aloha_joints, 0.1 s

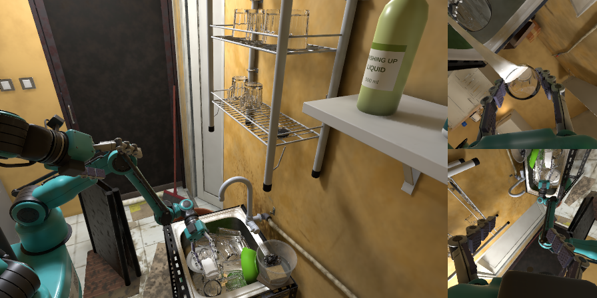R joints 33 -34 61 49 73 62, 353 -164 1454, 64 45 -62, -77 36 -52, 108. L joints -5 68 158 74 83 61, 589 -112 927, 3 -96 -27, 86 -11 50, 62. Torso joints 219. Camera 366 -763 1792, 36 80 -48, 92 -40 1
[-0.082, 1.179, 2.755, 1.298, 1.457, 1.058, 0.54, 0.571, -0.599, 1.068, 0.862, 1.274, 1.079, 0.93, 0.219]

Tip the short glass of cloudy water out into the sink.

[-0.057, 1.284, 2.796, 1.475, 1.481, 1.053, 0.45, 0.483, -0.547, 1.091, 0.792, 1.228, 0.864, 0.91, 0.219]
